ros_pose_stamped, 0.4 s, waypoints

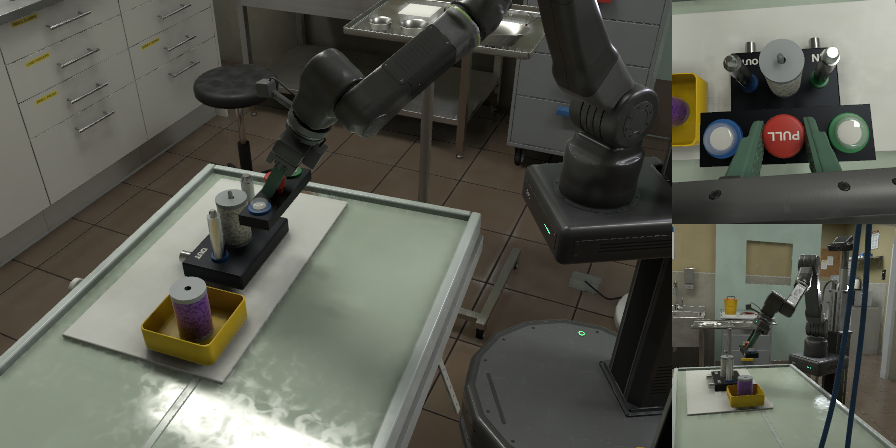R 695 154 178, 45 -20 -87, -41 -91 0, 35. Camera 633 1154 783, -3 -82 -57, -100 6 -4
pose: {position: {x: 0.6947, y: 0.1544, z: 0.1784}, orientation: {x: 0.946, y: -0.200, z: 0.251, w: 0.053}}
gripper: {position: 0.0349}

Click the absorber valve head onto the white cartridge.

pose: {position: {x: 0.7587, y: 0.1252, z: 0.2095}, orientation: {x: 0.945, y: -0.200, z: 0.253, w: 0.055}}
gripper: {position: 0.0249}
